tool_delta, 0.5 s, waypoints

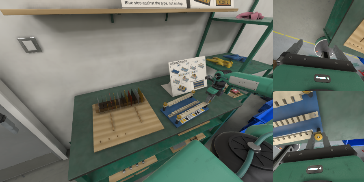R 535 537 567, -1 100 0, 90 1 45, 27. L -509 360 186, 0 100 0, 85 0 53, 110. Base. Head -32 38. Camera 624, 0 62 78, 100 0 0

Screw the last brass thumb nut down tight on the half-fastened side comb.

R501500500501500629488 L500500500500500500500 B500500500
